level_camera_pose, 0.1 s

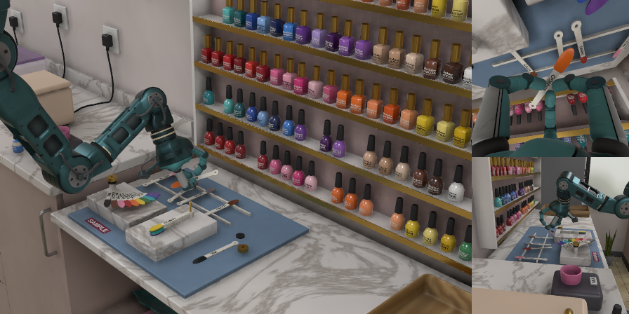R -111 809 1595, 41 83 39, -5 -40 91, 11, tips 0 -17 137, 10 6 136, -12 7 136. Base. Camera 1709, 0 43 91, 100 1 0
R472702649541583539495460591011t500500500i500500500m500500500 B500500500

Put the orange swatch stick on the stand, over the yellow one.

R469701641533589530471480593009t500502499i499500499m501500500
